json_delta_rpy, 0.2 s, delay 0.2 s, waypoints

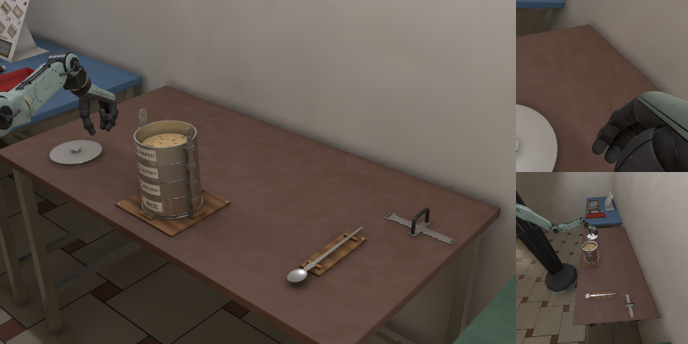R 229 671 119, -3 -7 -100, 47 88 -8, 33, tips 20 34 147, 30 85 149, 8 86 149, -13 48 78. Base. Camera 903 -1129 999, -9 87 -49, 100 9 -2

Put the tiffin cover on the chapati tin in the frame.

{"arm": {"position": {"x": -56.1, "y": 26.8, "z": -26.4}, "rotation": {"roll": 2.6, "pitch": -0.8, "yaw": 8.5}, "grip": 0.40, "thumb": {"thumb_x": -0.5, "thumb_y": -11.0, "thumb_z": 1.7}, "index": {"index_x": 0.3, "index_y": 2.9, "index_z": 0.4}, "middle": {"middle_x": 0.2, "middle_y": 3.0, "middle_z": 0.7}, "ring": {"ring_x": 0.0, "ring_y": 0.0, "ring_z": 1.8}}, "base": {"forward": -0.1, "left": 0.0, "turn_left": 0.0}}
